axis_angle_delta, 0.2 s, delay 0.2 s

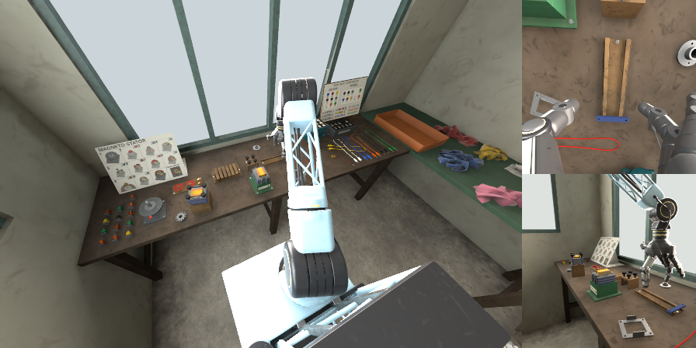R 802 -333 108, -1 0 -100, 100 -5 -1, 102, tips 0 -64 176, 30 124 157, 0 61 178, -30 124 157. Camera 11 171 924, 59 -27 -76, -42 -91 0

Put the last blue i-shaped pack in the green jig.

position: 0.8 -7.9 -3.3; rotation: -0.51 -0.85 -0.13 0.5; gripper: 10.3; thumb: 0.0 0.0 0.0; index: 0.0 0.0 0.0; middle: 0.0 0.1 0.0; ring: 0.0 0.0 0.0
